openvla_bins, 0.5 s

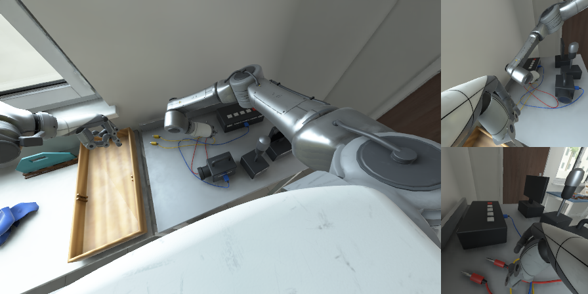R -64 -84 807, 9 7 99, 98 17 -11, 13, tips 16 30 122, 18 72 124, 7 47 80, -11 43 72. L -343 -11 487, 26 59 77, -41 79 -46, 0, tips 23 -48 87, 19 -52 135, 7 -47 80, -11 -43 72. Base. Head -23 58. Camera 696, 0 -53 -85

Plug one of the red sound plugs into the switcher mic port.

134 128 164 134 127 125 32 128 128 128 128 128 128 128 128 128 128 128 128 128 128 128 128 128 128 0 128 128 128 128 128 128 128 128 128 128 128 128 128 128 128 128 128
